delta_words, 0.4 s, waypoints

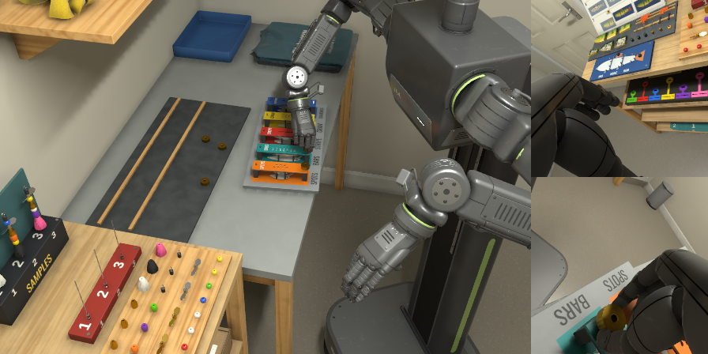R 100 1079 1323, 0 100 0, 24 0 -97, 11, tips 12 22 104, 13 55 105, 5 36 61, -8 34 54, -18 33 49. L 158 769 605, 0 100 0, 90 0 43, 81, tips 13 10 103, 18 -89 104, 3 -90 105, -11 -90 102, -24 -88 86. Base. Camera 1963, -1 67 74, 100 2 0

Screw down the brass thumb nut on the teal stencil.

R left 1 cw 43 close 11t501513496i502485496m500500495r500500497l501500497 L right 0
